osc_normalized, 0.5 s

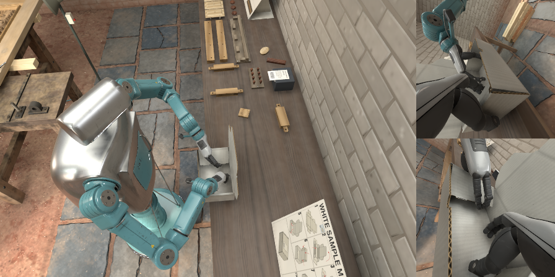R 444 -49 857, 1 1 -100, 70 72 1, 66, tips 15 5 124, 21 87 125, 4 85 125. L 435 102 877, 48 8 -88, -25 97 -5, 73, tips 15 -17 124, 21 -104 125, 4 -105 125. Base. Camera 443 -566 2058, -2 55 -83, 100 -5 -6

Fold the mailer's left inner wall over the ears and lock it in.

[0.000, 0.000, 0.000, 0.000, 0.000, 0.000, -0.34, 0.000, 0.000, 0.000, 0.000, 0.000, 0.000, 0.000, 0.000, 0.000, 0.030, -0.003, -0.028, 0.085, -0.126, -0.267, 0.51, 0.014, -0.187, -0.057, -0.007, 0.142, 0.025, -0.001, 0.081, 0.007, 0.000, 0.000, 0.000]
